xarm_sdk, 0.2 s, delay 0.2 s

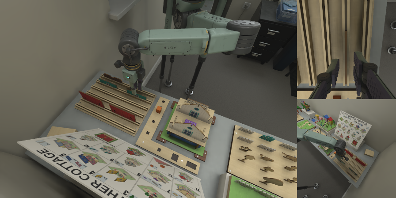R 651 -84 76, 0 0 -100, -100 1 0, 24. Base. Camera 1004 153 621, -50 -24 -83, -43 90 -1
arm.set_servo_cartesian([651.5, -84.5, 76.2, 180.0, 0.2, -90.5])
arm.set_gripper_position(170)
base.move(0.0, 0.0, 0.0)

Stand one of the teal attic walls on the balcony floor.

arm.set_servo_cartesian([652.1, -84.1, 70.9, 180.1, 0.0, -90.6])
base.move(-0.1, 0.0, 0.0)
